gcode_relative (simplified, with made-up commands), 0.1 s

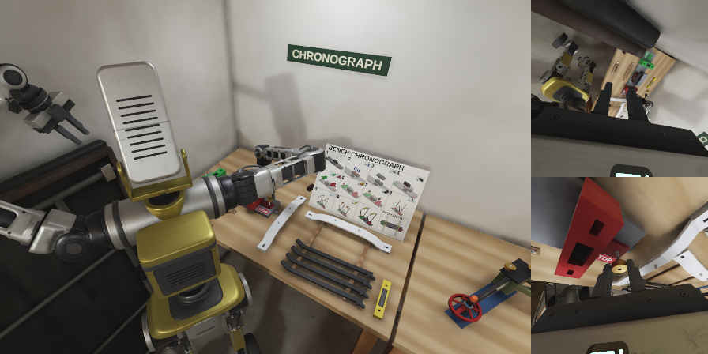R 266 -416 72, -49 9 -87, -18 -98 0, 26. L 330 181 503, 15 -38 -91, 64 -66 38, 26. Base. Camera -547 -17 886, 72 -34 -61, -43 -90 -1

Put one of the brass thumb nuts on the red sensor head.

T1 G91 G1 X-0.5 Y0.2 Z-4.8 A0.0 B0.0 C0.0 S20.3
